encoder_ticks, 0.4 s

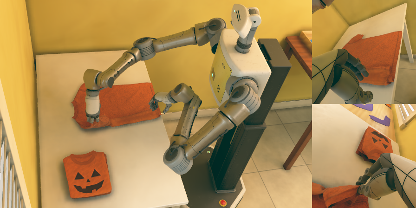R joints 63 21 -54 70 76 -72 -33, 706 2 874, -2 -17 -98, 10 98 -17, 0, tips 18 45 135, 27 56 136, 3 51 135, -11 50 131. L joints 46 29 -86 141 11 -91 71, 367 -41 893, 0 0 -100, -76 65 0, 35, tips 14 -25 134, 25 -77 136, 7 -76 136, -12 -77 132. Torso joints 754. Base. Camera 754 1275 2365, -18 -66 -72, -98 14 12
2763,2284,1433,2843,2912,1234,1671,0,18,45,135,27,56,136,3,51,135,-11,50,131,2567,2379,1067,3651,2172,1008,2852,35,14,-25,134,25,-77,136,7,-76,136,-12,-77,132,754,0,0,2048

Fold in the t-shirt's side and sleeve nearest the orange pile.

2762,2286,1433,2845,2913,1234,1671,0,23,83,115,19,31,124,6,41,129,-11,51,132,2567,2379,1067,3651,2172,1008,2852,35,14,-25,134,25,-77,136,7,-76,136,-12,-77,132,754,0,0,2048
